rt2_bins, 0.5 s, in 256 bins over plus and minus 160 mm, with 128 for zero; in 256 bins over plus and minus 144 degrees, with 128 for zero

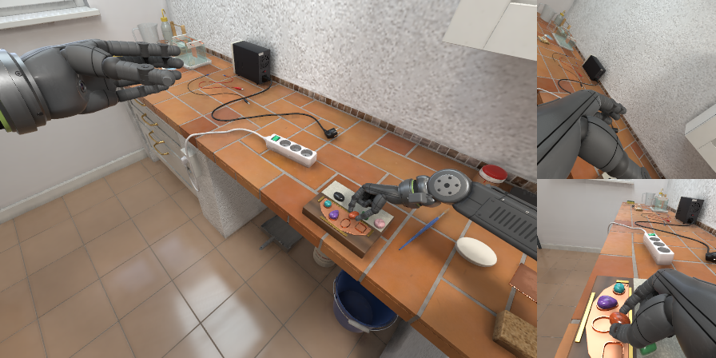R 482 -247 61, -20 54 -82, 93 38 2, 6, tips 14 26 105, 13 52 105, 5 37 57, -8 35 51, -18 34 46. L 405 82 450, 15 -98 -12, -98 -16 11, 81, tips 13 10 103, 18 -89 104, 3 -89 105, -11 -90 102, -24 -88 86. Base. Camera 134 -6 544, 71 -5 -71, -7 -100 0

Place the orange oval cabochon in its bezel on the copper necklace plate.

0 124 141 124 128 128 144 255 128 128 128 128 128 128 128 128 128 128 128 128 128 128 128 128 128 128 128 128 128 0 128 128 128 128 128 128 128 128 128 128 128 128 128 128 128 128 128 128
